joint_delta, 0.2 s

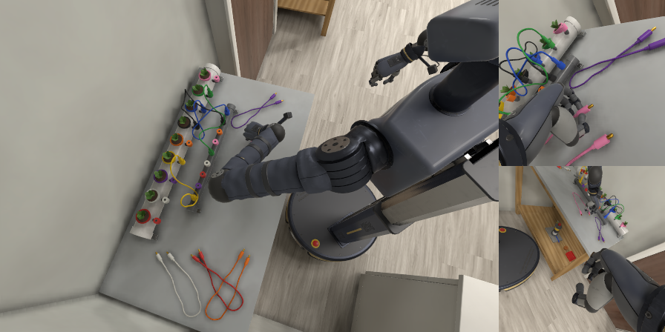R joints 51 89 -92 126 94 -28 -49, 308 -279 140, 0 0 -100, 34 94 0, 12, tips 18 28 107, 18 66 108, 6 44 74, -10 41 66, -21 39 60. L joints 43 51 -93 109 6 -69 101, 437 233 20, -1 2 -100, -96 -27 0, 0, tips 18 -36 105, 18 -57 107, 7 -44 64, -10 -40 57, -21 -40 52. Torso joints 780. Base. Camera -9 483 1106, 30 -13 -94, -54 -84 -5

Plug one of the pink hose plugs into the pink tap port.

R500500500500500500500499t500500500i500500500m500500500r500500500l500500500 L537516492542529465413500t502484491i503516489m500499499r500499499l500500499
